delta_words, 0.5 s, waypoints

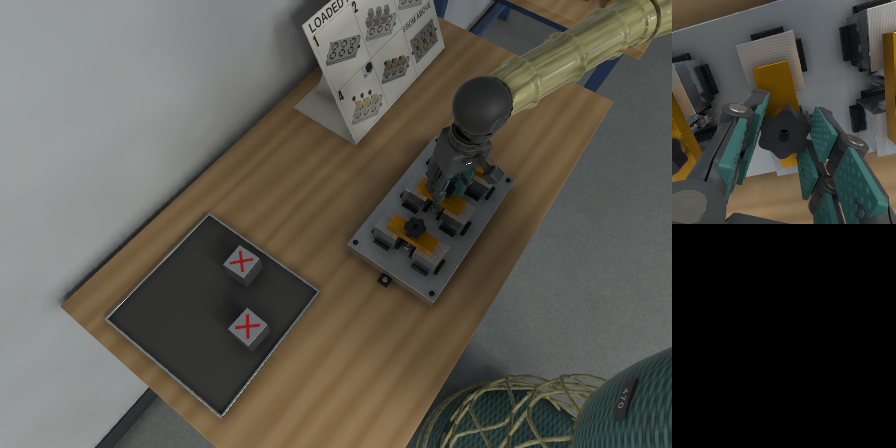R 235 758 490, 0 100 1, -92 1 -38, 36. Base. Camera 855, 2 88 47, 100 -2 0

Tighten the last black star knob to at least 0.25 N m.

R right 1 cw 58 close 12 B500500500
